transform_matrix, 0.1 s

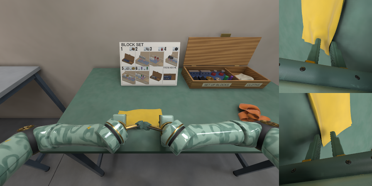R 412 -105 892, 60 1 -80, 80 0 60, 23. L 414 78 892, 59 0 -81, -81 1 -59, 23. Base. Head 0 43. Camera 163 0 1343, 73 0 -68, 0 -100 0
right matrix: -0.002 0.802 0.598 0.412 1.000 -0.003 0.007 -0.105 0.007 0.598 -0.802 0.892; gripper: 0.023
left matrix: -0.004 -0.809 0.587 0.414 -1.000 0.006 0.002 0.078 -0.005 -0.587 -0.809 0.892; gripper: 0.023
base: 0.000 0.000 0.000
head: -0.002 0.750

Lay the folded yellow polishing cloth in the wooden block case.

right matrix: -0.001 0.802 0.597 0.400 1.000 -0.004 0.007 -0.105 0.007 0.597 -0.802 0.899; gripper: 0.025
left matrix: -0.003 -0.810 0.587 0.403 -1.000 0.006 0.002 0.078 -0.005 -0.587 -0.810 0.900; gripper: 0.025
head: 0.000 0.750
